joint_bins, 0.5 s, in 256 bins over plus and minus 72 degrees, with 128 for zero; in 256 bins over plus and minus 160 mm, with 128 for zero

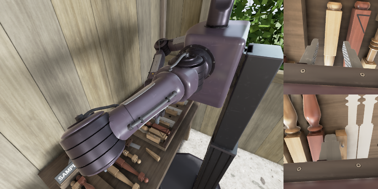R joints 76 -1 -118 101 -65 -19 11, 267 42 863, 0 -1 -100, 0 -100 1, 0. L joints 84 80 -124 104 -51 -10 -69, 337 417 865, 0 0 -100, 0 -100 0, 47. Torso joints 847. Base. Camera -32 596 1546, 48 -65 -59, -83 -56 -6

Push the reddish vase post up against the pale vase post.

125 123 128 121 129 128 126 0 128 128 128 128 128 128 128 108 128 128 128 128
